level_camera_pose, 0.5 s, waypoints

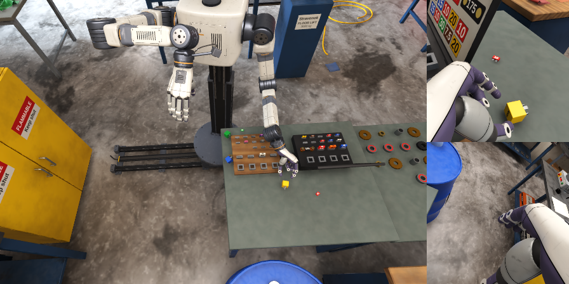R -112 639 524, 0 100 0, -22 0 -98, 96, tips 15 -12 123, 21 106 124, 4 106 125, -13 107 122, -28 104 102. L 320 1090 438, -14 70 -70, -98 0 20, 24, tips 15 -20 124, 15 -73 126, 7 -43 75, -10 -40 66, -21 -39 59. Base. Camera 2019, -3 86 50, 100 4 0
R472660381500600500478500402096t500500500i500500500m500500500r500500500l500500500 L580773359486570430402500520024t500500500i500500500m500500500r500500500l500500500 B500500500

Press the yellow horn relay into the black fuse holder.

L579779353486571431402499519024l500500499
